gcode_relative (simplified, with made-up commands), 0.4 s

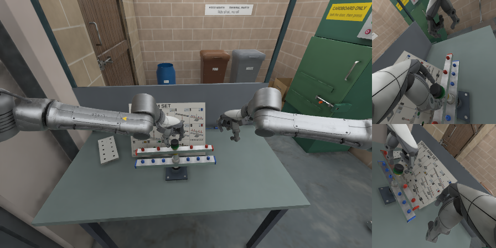R 626 -211 243, 1 1 -100, 88 47 1, 29, tips 15 19 122, 17 81 123, 7 47 80, -11 43 71. L 634 13 211, -2 1 -100, -63 78 2, 30, tips 13 -19 134, 16 -83 135, 6 -47 80, -11 -44 71. Base. Head -4 37. Camera 143 -7 674, 80 -5 -60, -6 -100 0

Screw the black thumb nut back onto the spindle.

T1 G91 G1 X0.0 Y0.2 Z0.1 A0.0 B0.0 C0.0 S29.2
T2 G91 G1 X1.9 Y0.6 Z1.2 A-0.5 B-0.2 C44.6 S29.2
